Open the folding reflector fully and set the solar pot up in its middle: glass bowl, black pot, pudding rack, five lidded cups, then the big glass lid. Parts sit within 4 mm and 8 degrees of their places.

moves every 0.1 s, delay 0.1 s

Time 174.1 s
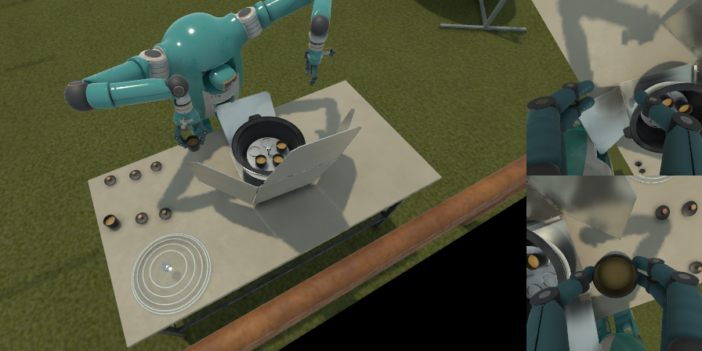C559 R434721423503597477401500486044t500469645i512531647m488531647e360661419 L552713505500600500504500400051t500535646i512467647m488466647e558658580

R556510534501495499500e575502486
R555514533501496499500e573503494
R555517532500495500500e573507501
R555518532500495500500e570511507
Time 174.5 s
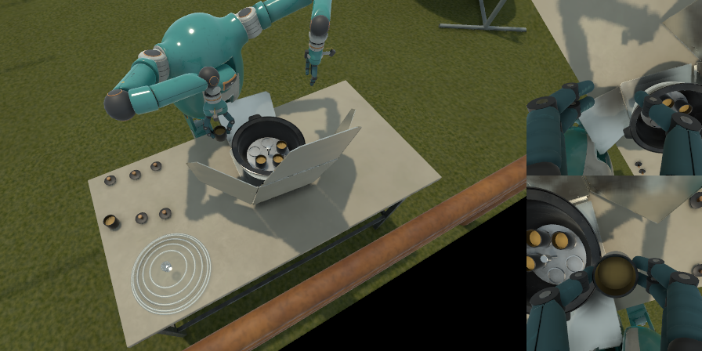C559 R459726438504597478402500479044t500469645i512531647m488531647e393663412 L552713505500600500504500400051t500535646i512467647m488466647e558658580

R555519532501495499500e566512513
R554519531501495499500
R554519530500496499500
R548523528500496499500
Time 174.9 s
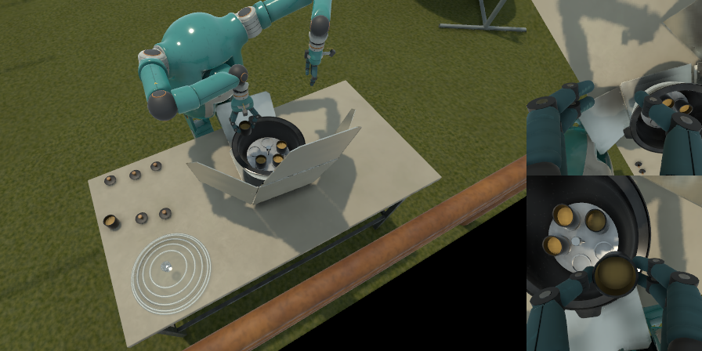C559 R484734452506598479404500472044t500469645i512531647m488531647e423668417 L552713505500600500504500400051t500535646i512467647m488466647e558658580

R541530524500496499500
R527535515
R514537507
R506531502
